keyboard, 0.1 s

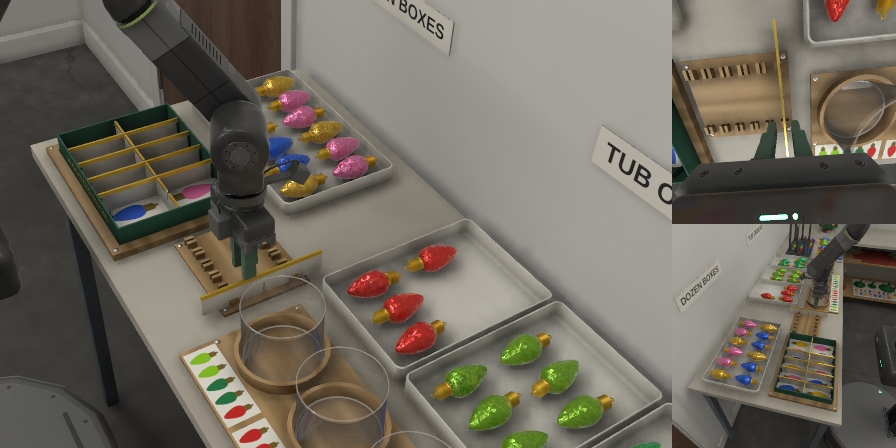R -98 884 919, 0 100 0, 53 0 -85, 20. Base. Camera 1722, 3 66 75, 100 -4 0

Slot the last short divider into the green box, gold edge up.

> a1 f7
